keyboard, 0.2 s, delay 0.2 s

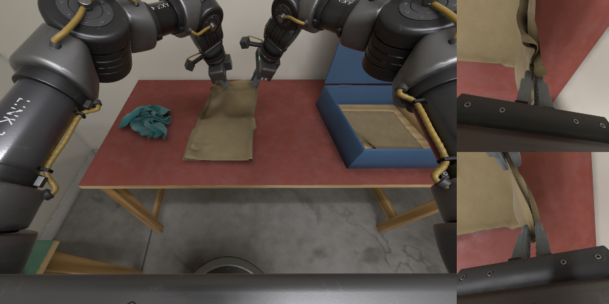R 97 361 620, -24 91 34, 0 -36 93, 10. L -13 365 612, 23 91 35, -1 -35 93, 7. Base. Head 0 52. Camera 577, 0 79 62, 100 0 0

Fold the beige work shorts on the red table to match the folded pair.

R> f10 s20 i2 x5 L> d1 f9 s21 i2 x3
